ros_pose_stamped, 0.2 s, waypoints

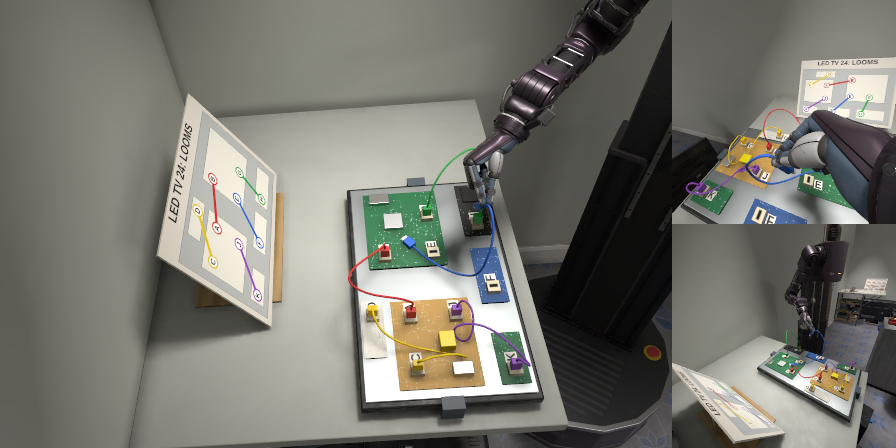R 333 -266 249, 58 42 -70, 59 -81 0, 0, tips 13 35 106, 14 46 106, 5 38 53, -9 36 47, -18 35 43. Base. Camera 1019 -71 1040, -50 -38 -78, -55 83 -6
pose: {position: {x: 0.3327, y: -0.2662, z: 0.2492}, orientation: {x: -0.877, y: -0.287, z: -0.367, w: 0.119}}
gripper: {position: 0.0000}
thumb: {thumb_x: 0.0125, thumb_y: 0.0345, thumb_z: 0.1058}
index: {index_x: 0.0137, index_y: 0.0459, index_z: 0.1062}
middle: {middle_x: 0.0055, middle_y: 0.0378, middle_z: 0.0525}
ring: {ring_x: -0.0088, ring_y: 0.0356, ring_z: 0.0473}
little: {little_x: -0.0184, little_y: 0.0354, little_z: 0.0426}
base: {forward: 0.0000, left: 0.0000, turn_left: 0.000}

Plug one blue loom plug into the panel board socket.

pose: {position: {x: 0.3514, y: -0.2296, z: 0.1794}, orientation: {x: -0.878, y: -0.286, z: -0.363, w: 0.122}}
gripper: {position: 0.0006}
thumb: {thumb_x: 0.0144, thumb_y: 0.0578, thumb_z: 0.0967}
index: {index_x: 0.0177, index_y: 0.0225, index_z: 0.0957}
middle: {middle_x: 0.0055, middle_y: 0.0378, middle_z: 0.0524}
ring: {ring_x: -0.0085, ring_y: 0.0354, ring_z: 0.0472}
little: {little_x: -0.0179, little_y: 0.0347, little_z: 0.0433}
base: {forward: -0.0001, left: -0.0001, turn_left: -0.001}
